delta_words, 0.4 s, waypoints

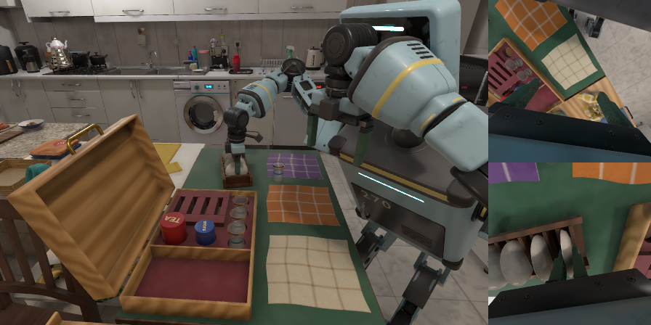R -34 518 939, -1 100 1, 15 1 -99, 12. L 188 249 531, 0 100 0, 59 0 -81, 110. Base. Camera 1386, -1 46 89, 100 1 0

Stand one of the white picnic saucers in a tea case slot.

R up 32 tipaway 1 tipleft 1 close 3 L right 0 B500501500
